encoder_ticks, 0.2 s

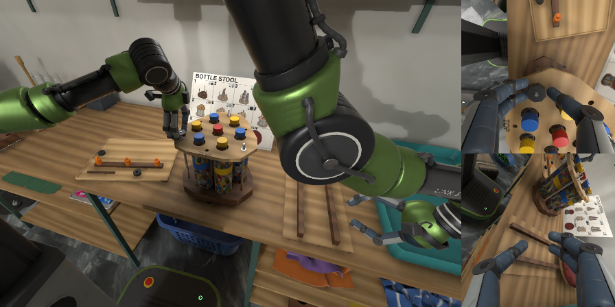R joints 78 22 57 0 -106 -121, 231 -566 178, 41 74 -54, 63 19 75, 32, tips 0 -25 145, 12 24 147, -12 24 147. L joints -52 -4 109 -30 -79 -130, 363 -63 238, -1 -1 -100, 100 -3 -1, 28, tips 0 22 144, 12 -23 146, -12 -23 145. Torso joints 844. Base. Camera -124 -343 604, 74 18 -64, 24 -97 0
2937,2300,2697,2047,843,676,32,0,-25,145,12,24,147,-12,24,147,1451,2002,3290,1708,1148,567,28,0,22,144,12,-23,146,-12,-23,145,844,0,0,2048

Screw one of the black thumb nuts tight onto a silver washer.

2937,2299,2697,2047,842,675,31,0,-24,146,12,24,147,-12,24,147,1423,2062,3225,1592,935,874,31,0,23,145,12,-23,146,-12,-24,146,844,0,0,2048
